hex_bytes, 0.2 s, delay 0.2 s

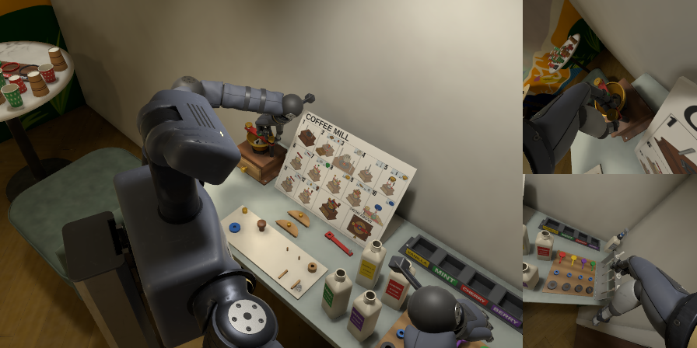R 337 800 385, 0 100 0, 91 0 41, 96, tips 15 -12 123, 21 106 124, 4 106 125, -13 107 122, -28 104 102. L 25 973 1183, 0 100 -1, 65 0 -76, 23, tips 15 -27 124, 24 -65 125, 6 -65 125, -9 -40 66, -21 -39 60. Base. Camera 1939, -1 70 72, 100 1 0

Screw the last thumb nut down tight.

8008008008008008000008008008008008008008008008008008008008008008008017FC8018047F9C30F4280B7937E77FE8347FA80082E7EE7FA7FD7E98048067E1800800800
